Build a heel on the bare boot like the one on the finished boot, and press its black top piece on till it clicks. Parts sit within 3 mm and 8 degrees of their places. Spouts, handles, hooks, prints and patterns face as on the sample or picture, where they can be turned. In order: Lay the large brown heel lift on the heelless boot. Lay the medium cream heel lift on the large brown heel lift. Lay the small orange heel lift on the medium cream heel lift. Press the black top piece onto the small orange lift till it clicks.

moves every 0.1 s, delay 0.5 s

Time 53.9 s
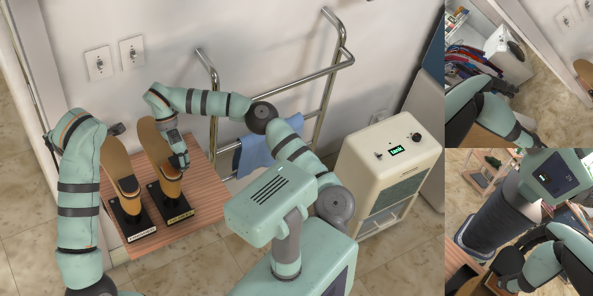C552 R479823482501600498546498411047t513509604i518568606m503568605e534776482 L431727413500600500573500431081t513510603i518411604m503410605e452731341

hold
hold
R502500499
R503500499
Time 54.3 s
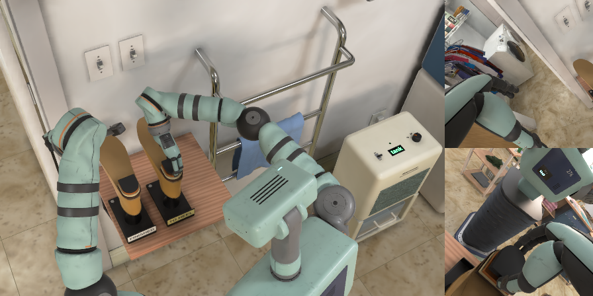C552 R477825481500600499546499411048t513508604i518568606m503568605e533777482 L432727414500600500573500431081t513510603i518411604m503410605e452731341

hold
hold
hold
R501499499500499499500
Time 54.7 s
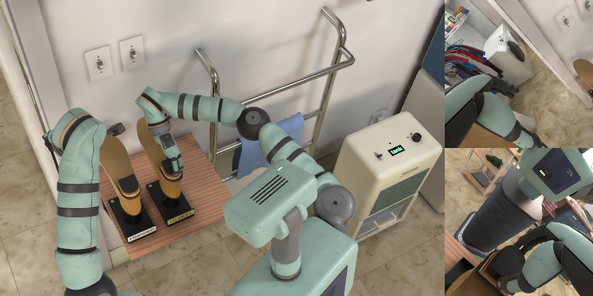C552 R477825481500600499546499411048t513508604i518568606m503568605e533778482 L431727414500600500573500431081t513510603i518411604m503410605e452731341

R501499499500496499500
R500499499500496499500
R501500499
R502502498
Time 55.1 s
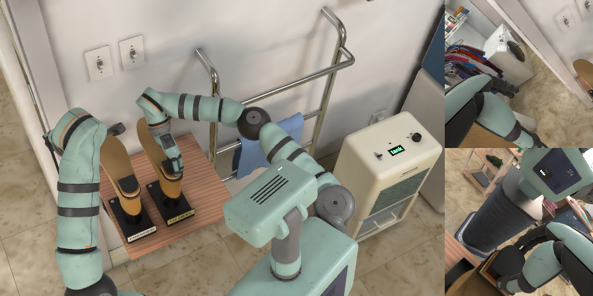C552 R478825481500600499546499411048t513508604i518568606m503568605e534778482 L431727414500600500573500431081t513510603i518411604m503410605e452731341

R503503499
R503502499
hold
hold
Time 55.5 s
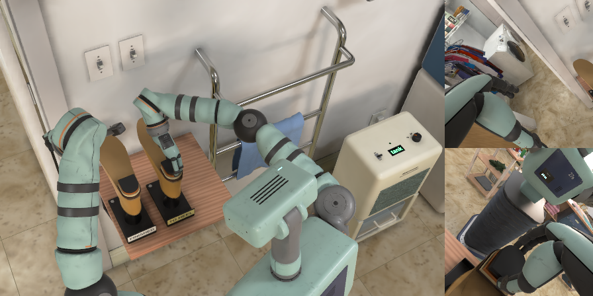C552 R477825481502600499549498413048t513508604i518568606m503568605e531777479 L431727413500600500573500431081t513510603i518411604m503410605e452731341

R502500499t500521497i499487498m500491498
R502502499t501533493i499479496m500487497
R502504499t502539489i499475494m501485496
R502505499t503540488i499474493m501485496
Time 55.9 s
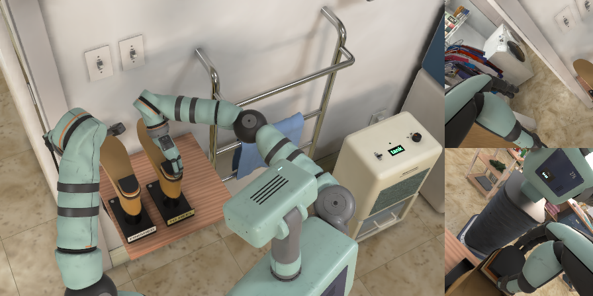C552 R477826481502600499549498413048t513508604i518568606m503568605e531778480 L431727413500600500573500431081t513510603i518411604m503410605e452731341

R502507499
R501509500i499476494
R501510500
R501510500
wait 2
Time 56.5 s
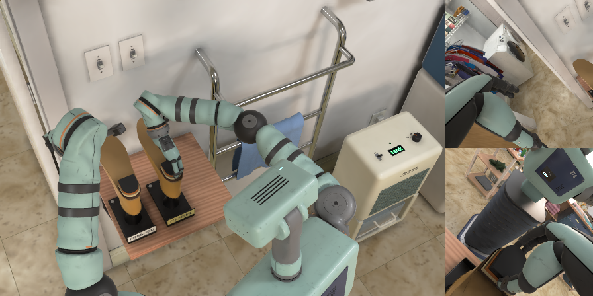C552 R477827481502600499549498413047t512508604i519567605m503567605e531779480 L432727413500600500573500431081t513510603i518411604m503410605e452731341

R501504500
R501500500
R502498499
R502496499
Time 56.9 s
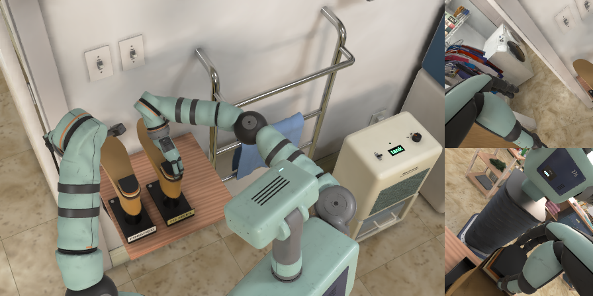C552 R477828481501600499549499413046t512508604i520566605m503567604e531779480 L432727413500600501573500431081t513510603i518411604m503410605e452731342

hold
hold
hold
hold
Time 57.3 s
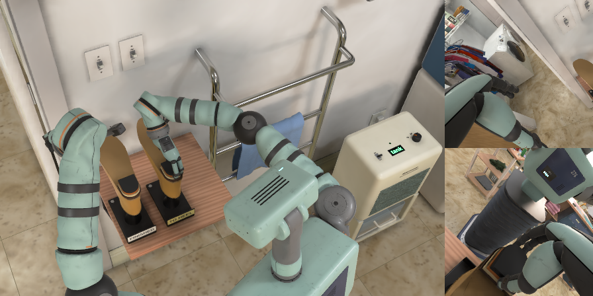C552 R477828481502600499549498413046t512508604i520566605m503567605e531779480 L431727414500600500573500431081t513510603i518411604m503410605e452731342

Rt503531493i497481496m501488497
Rt501511499i499493499m500496499
Rt500499500i500501500m500501500
Rt500499500m500501500
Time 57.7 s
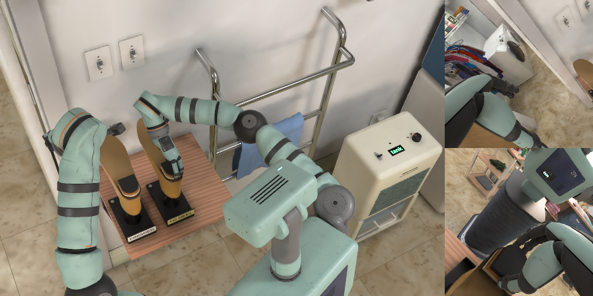C552 R477828481502600499549498413047t512508604i520567605m503568605e531779480 L431727414500600500573500431081t513510603i518411604m503410605e452731341

Rt500499500i500501500m500502500
Rt500498500i500502500m500502500
Rt500495500i500505500m500505500
Rt500496500i499506500m501505500
Rt500499500i498503500m501502500
Rt500502500i498500500
R502498499
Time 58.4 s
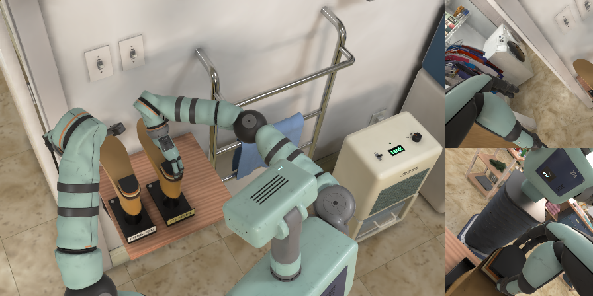C552 R477827481502600499549498413052t512505604i520570605m502570605e531778480 L431727414500600500573500431081t513510603i518411604m503410605e452731341

R503493499t500502500
R504486497t500498500i499503500m500503500
R511478489t500492500i499509500m500509500
R519472480t500487499i500513499m500514500
R526473475t500488499i500510499m500512500
